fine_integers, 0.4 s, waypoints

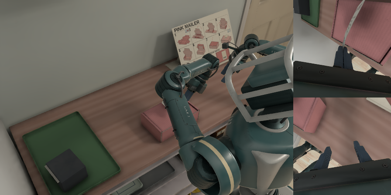R 446 -286 162, 24 34 -91, 70 -71 -8, 60. L 416 -5 159, -2 64 -77, 5 -77 -64, 0. Base. Camera -245 635 1021, 61 -41 -68, -56 -83 0
44593,-28599,16155,-26584,-10731,-5221,5979,41577,-488,15855,-24490,-737,0,0,0,0,0

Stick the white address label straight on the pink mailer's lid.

44595,-28609,16156,-26585,-10727,-5220,5979,41966,-881,11551,-24683,-688,75,38,-3,2,1
